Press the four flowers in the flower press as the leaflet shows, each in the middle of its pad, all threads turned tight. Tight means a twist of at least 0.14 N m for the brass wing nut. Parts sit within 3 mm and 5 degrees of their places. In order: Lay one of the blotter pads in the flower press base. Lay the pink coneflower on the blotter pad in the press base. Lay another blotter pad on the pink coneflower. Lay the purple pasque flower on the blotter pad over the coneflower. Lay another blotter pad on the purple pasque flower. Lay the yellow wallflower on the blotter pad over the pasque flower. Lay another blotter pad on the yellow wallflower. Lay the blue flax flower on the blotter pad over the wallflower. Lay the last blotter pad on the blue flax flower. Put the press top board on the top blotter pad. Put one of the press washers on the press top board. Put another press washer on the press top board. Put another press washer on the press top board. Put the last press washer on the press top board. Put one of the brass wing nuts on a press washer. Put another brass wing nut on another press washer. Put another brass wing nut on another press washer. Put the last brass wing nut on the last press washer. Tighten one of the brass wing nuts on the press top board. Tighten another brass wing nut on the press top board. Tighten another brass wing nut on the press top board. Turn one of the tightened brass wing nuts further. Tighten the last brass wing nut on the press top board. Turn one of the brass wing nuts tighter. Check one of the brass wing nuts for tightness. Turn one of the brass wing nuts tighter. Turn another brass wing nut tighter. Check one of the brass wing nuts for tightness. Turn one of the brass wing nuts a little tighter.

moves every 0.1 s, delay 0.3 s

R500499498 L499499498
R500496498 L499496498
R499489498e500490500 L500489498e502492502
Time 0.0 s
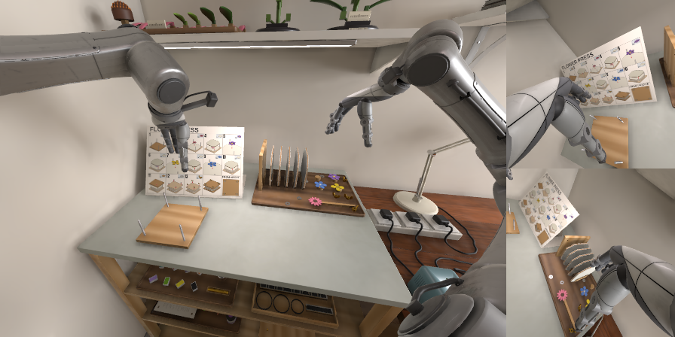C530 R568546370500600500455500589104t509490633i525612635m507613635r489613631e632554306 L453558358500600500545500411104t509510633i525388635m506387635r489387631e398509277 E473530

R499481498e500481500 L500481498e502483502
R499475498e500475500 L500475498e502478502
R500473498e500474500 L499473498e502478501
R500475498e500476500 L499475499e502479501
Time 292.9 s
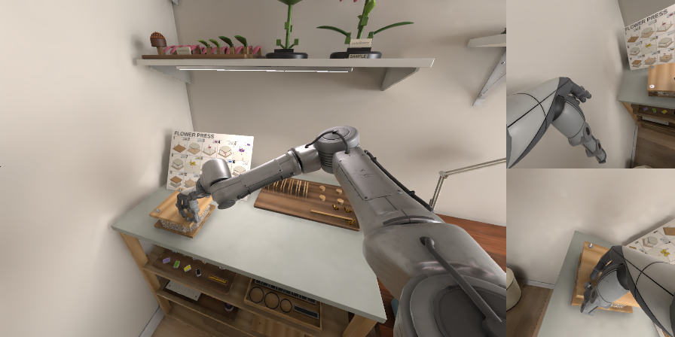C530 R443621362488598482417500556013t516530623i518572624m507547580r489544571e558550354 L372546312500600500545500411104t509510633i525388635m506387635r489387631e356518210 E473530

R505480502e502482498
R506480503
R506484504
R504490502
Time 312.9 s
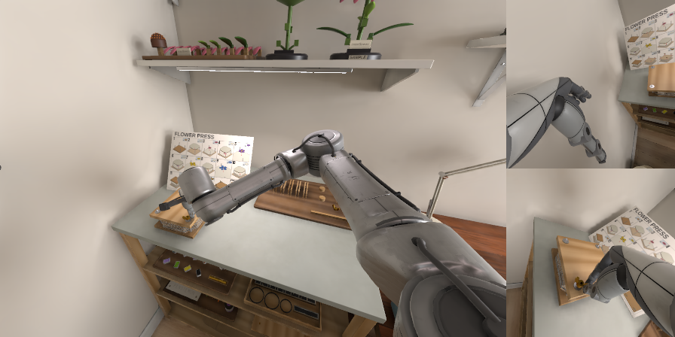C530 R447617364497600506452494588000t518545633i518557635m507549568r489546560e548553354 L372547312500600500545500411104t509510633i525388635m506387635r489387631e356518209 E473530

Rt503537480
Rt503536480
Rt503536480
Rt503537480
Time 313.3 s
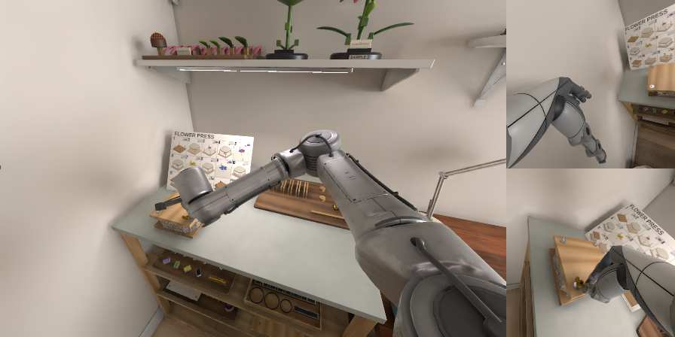C530 R447616363498600506455494589000t518545634i518557635m507549568r489546560e547553354 L372547312500600500545500411104t509510633i525388635m506387635r489387631e356518209 E473530

Rt502529486i506468482
R502498499t501510496i502488495
R502499499t500500499i500501500
R502499499t500500499
R501499499t500500499i500501500
R501498499
R501497499t500498500i500502499
R503491499t499493500i499507499m500499503r500499503
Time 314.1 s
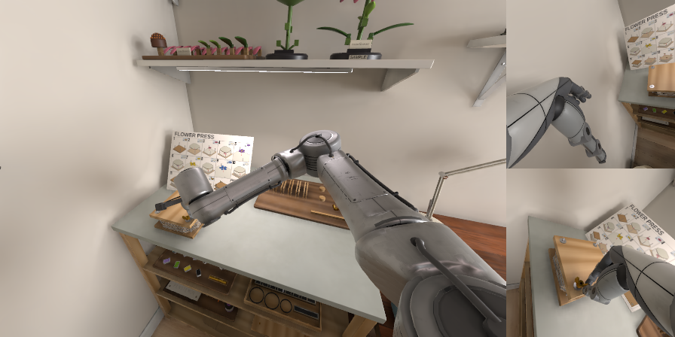C530 R447617363498600506455494589000t517542634i518559636m507549568r489546560e547553354 L372547312500600500545500411104t509510633i525388635m506387635r489387631e356518209 E473530

R504484499t498488501i498512499m500500505r500498506e501489499
R505482498t498490501m500499508r500497507e503485499
R506485498i499505501r500498507e503489499
R505490499m500501504
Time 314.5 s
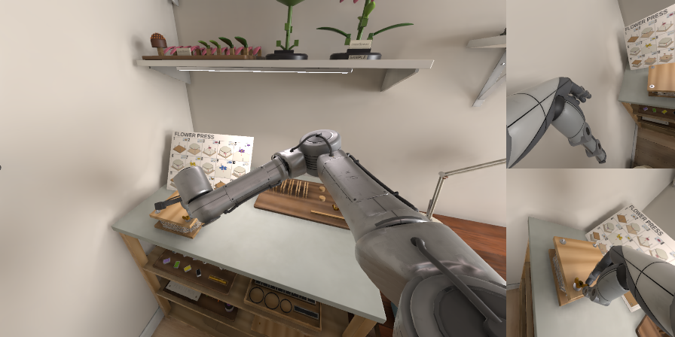C530 R447615363498600506455494589000t517540633i518562635m507548568r489546561e547552354 L372547312500600500545500411104t509510633i525388635m506387635r489387631e356518209 E473530

Ri500499501m500500502r500500503
Rm500500502
Rm500500502r500500501
Rm500500502
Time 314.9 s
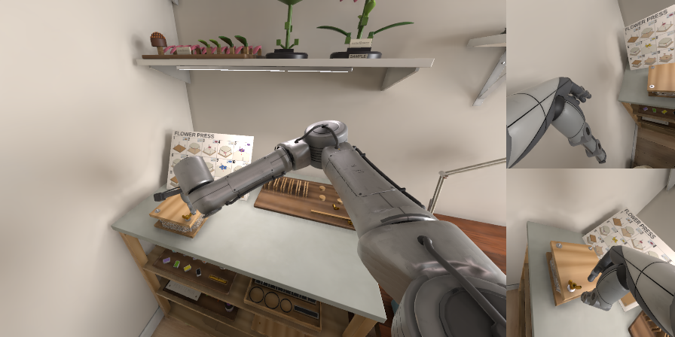C530 R448608363498600506455494589013t515531634i516572635m507547576r489543569e549546354 L372546312500600500545500411104t509510633i525388635m506387635r489387631e356518210 E473530

Rm500500502
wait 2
L504498493
L508498486
L514498474501500499500
L519498465
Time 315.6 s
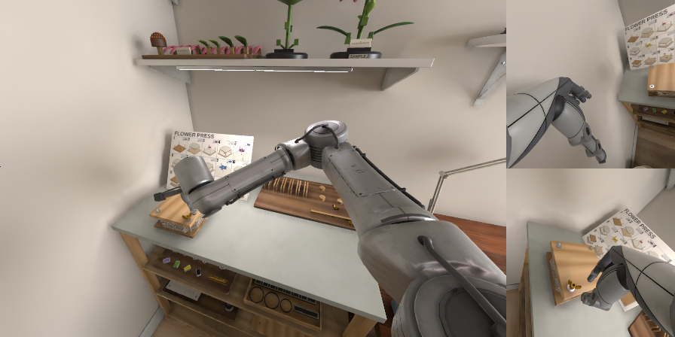C530 R448608363498600506455494589013t515530634i517571636m507547580r489543571e549546354 L372546312500600500545500411104t509510633i525388635m506387635r489387631e356518210 E473530

L521498460
R501499499 L521498462499500500500
L517499471
L512499482
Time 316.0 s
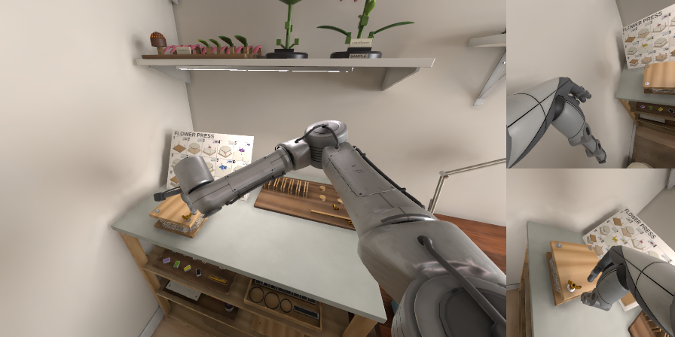C530 R448608363498600506455494589013t515530634i517571636m507547580r489543571e549546354 L376546303501600501545500411104t509510633i525388635m506387635r489387631e356518201 E473530

L506499492499500500500
hold
hold
R502493499 L502499499
